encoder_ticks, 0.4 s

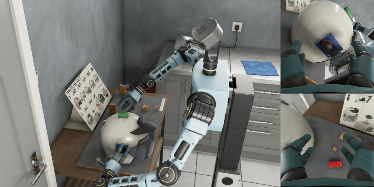R joints 69 70 -101 109 -102 10 -80, 521 -193 156, 57 57 -59, 55 -80 -24, 72, tips 19 -44 131, 19 44 131, -19 44 131, -19 -44 131. L joints 17 30 -15 58 -57 95 -147, 448 185 140, -1 -100 0, -63 0 78, 112, tips 19 66 131, 19 -66 131, -19 -66 131, -19 66 131. Torso joints 830. Base. Camera 99 1280 1189, 18 -84 -52, -98 -21 1
2835,2845,897,3285,890,2160,1137,72,19,-44,131,19,44,131,-19,44,131,-19,-44,131,2245,2390,1878,2704,1395,3128,380,112,19,66,131,19,-66,131,-19,-66,131,-19,66,131,830,0,0,2048

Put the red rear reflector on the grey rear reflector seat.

2476,2837,1083,3196,709,1867,999,73,19,-44,131,19,44,131,-19,44,131,-19,-44,131,2248,2388,1877,2696,1394,3130,377,112,19,65,132,19,-66,131,-19,-66,131,-19,66,131,831,0,0,2048
